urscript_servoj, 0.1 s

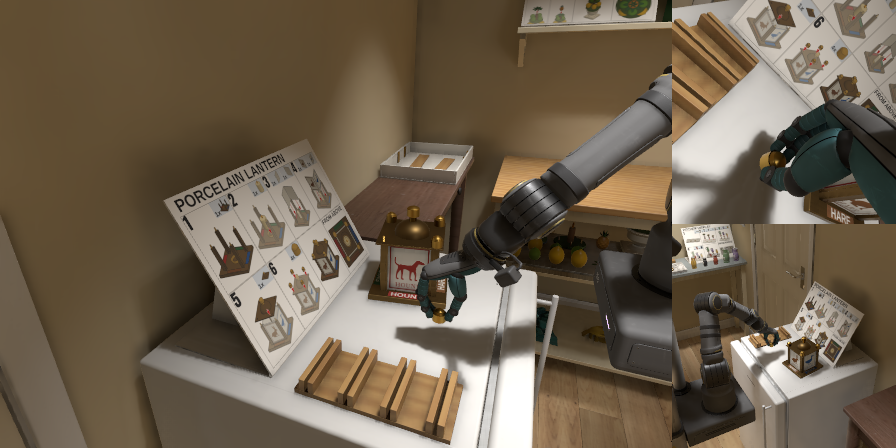R joints -82 27 -43 114 -27 24 74, 431 262 65, 0 0 -100, 100 -9 0, 15, tips 13 25 104, 18 53 105, 3 51 106. Torso joints 542. Base. Camera 344 825 459, 39 -83 -40, -91 -41 -3
servoj([-1.4251, 0.4636, -0.7418, 1.9880, -0.4752, 0.4138, 1.3002])
rq_move(209)
set_thumb([0.013, 0.025, 0.104])
set_index([0.018, 0.053, 0.105])
set_middle([0.003, 0.051, 0.106])
set_torso([0.542])
set_base([0.000, 0.000, 0.0000])

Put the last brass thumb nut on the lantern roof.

servoj([-1.2106, 0.3389, -0.6356, 2.0594, -0.4882, 0.2717, 0.9947])
rq_move(255)
set_thumb([0.014, 0.035, 0.101])
set_index([0.017, 0.047, 0.103])
set_middle([0.004, 0.047, 0.104])
set_base([0.000, 0.000, -0.0001])
